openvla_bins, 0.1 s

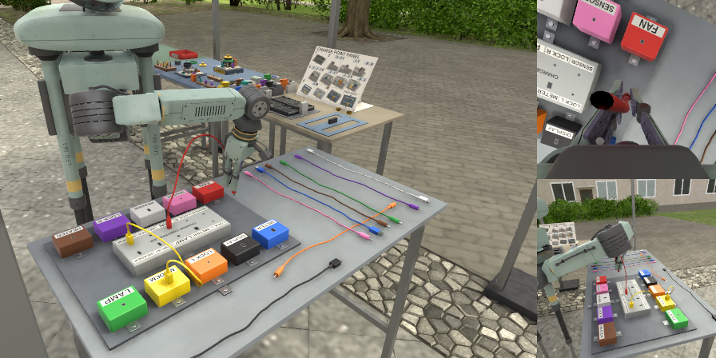R -103 6 1112, -26 80 53, 43 -40 81, 11. Base. Camera 628, 3 -89 -46

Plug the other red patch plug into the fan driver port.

113 122 139 129 117 123 6 128 128 128
